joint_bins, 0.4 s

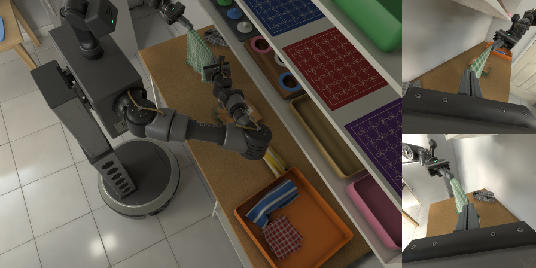R joints 86 49 -110 125 2 -14 71, 516 -69 1113, 43 85 -32, 90 -41 13, 2. L joints 73 60 -90 113 -11 14 72, 542 158 1110, 31 -91 -28, -94 -33 0, 2. Torso joints 818. Base. Camera -63 -752 2175, 27 35 -90, 82 -57 2

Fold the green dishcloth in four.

128 128 128 128 128 128 128 0 128 128 128 128 128 128 128 0 128 128 128 128
